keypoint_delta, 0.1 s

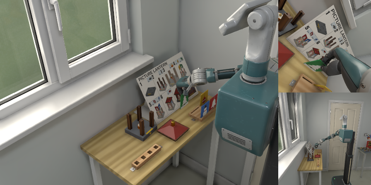R 203 1034 1468, 17 94 31, -76 -8 65, 0, tips 15 40 124, 25 53 125, 7 54 125, -10 42 56, -21 41 51. Base. Camera 1192, -3 57 82, 100 5 0

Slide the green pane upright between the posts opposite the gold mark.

R451487483500500502500500502t502517493i497491496m499492496r500502499l500500500
